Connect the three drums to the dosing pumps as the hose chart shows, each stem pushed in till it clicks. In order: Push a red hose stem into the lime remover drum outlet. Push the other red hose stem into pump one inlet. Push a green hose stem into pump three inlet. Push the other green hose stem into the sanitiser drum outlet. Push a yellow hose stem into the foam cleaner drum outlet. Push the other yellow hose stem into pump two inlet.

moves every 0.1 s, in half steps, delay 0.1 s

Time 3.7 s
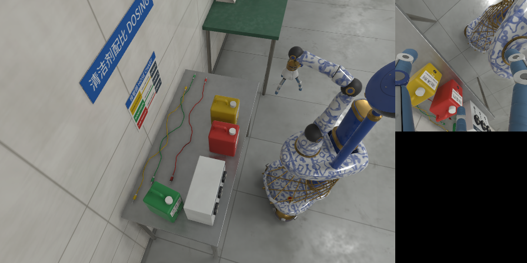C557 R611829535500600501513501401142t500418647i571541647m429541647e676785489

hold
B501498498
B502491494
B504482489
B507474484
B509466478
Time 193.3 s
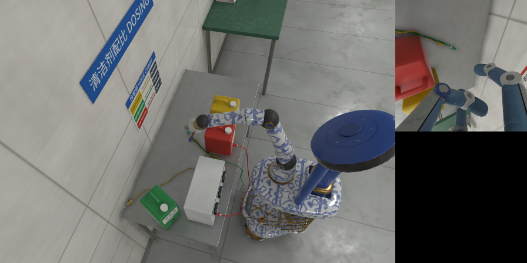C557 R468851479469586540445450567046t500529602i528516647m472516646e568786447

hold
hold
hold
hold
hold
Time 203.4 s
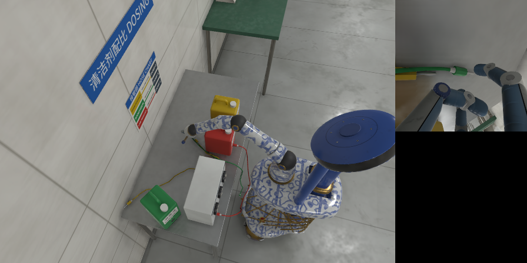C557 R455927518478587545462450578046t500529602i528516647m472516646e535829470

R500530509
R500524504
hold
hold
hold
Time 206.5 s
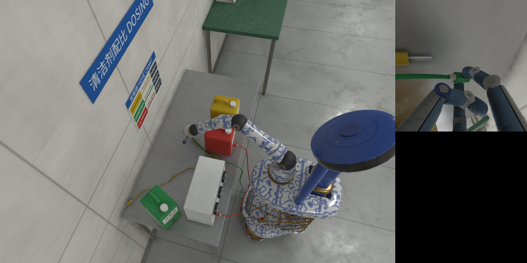C557 R453922518473584546457446573023t500529602i513503650m485504650e536825470

R476410472512482508500
R470404471513480509500
R464398468514480512500
R462396465516480513500
R461394462517480515500
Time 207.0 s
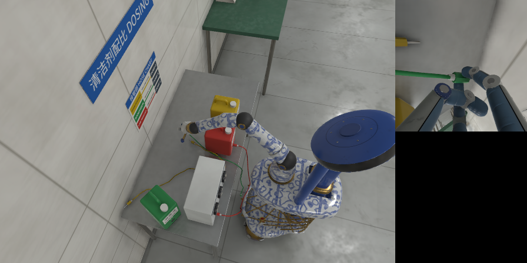C557 R446898511459576550451435559022t500529602i513502649m485504650e542811462

R458396463516480517500
R458396468516480517500
R457394469517480520500e518468464
R459394470516480522500
R461392471518480522500
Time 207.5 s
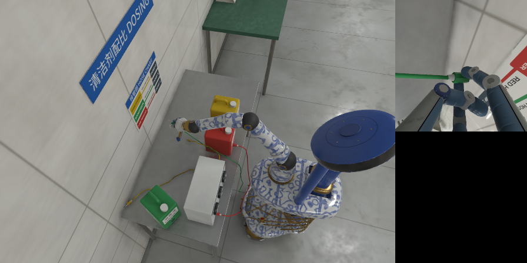C557 R435870502439561551453421539022t500529602i513501649m485504650e547801454

R463392476517482524500
R463392479514482525500
R465392480514482525500
R469400486513482522500
R472406488513484522500
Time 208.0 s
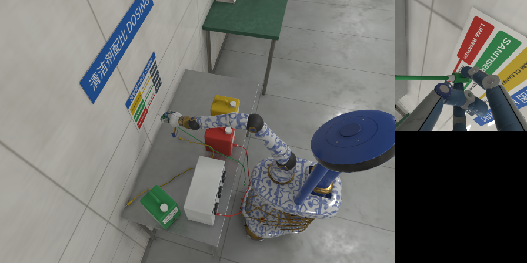C557 R425841495420539546467408520022t500529602i513501649m485504650e551796448

R476418490510486521500
R479426489508488520500
R481436493507490517500
R486446497507492513500
R488460496504494509500
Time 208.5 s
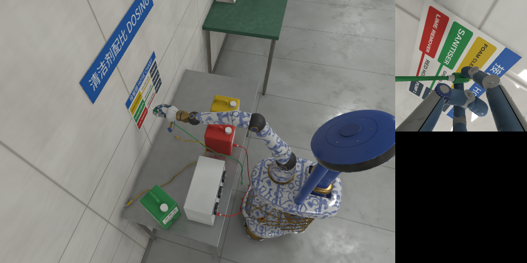C557 R419820492410520539481402509022t500529602i513501649m485504650e553795448

R492470498503494508500
R496484500
hold
R498498499
hold
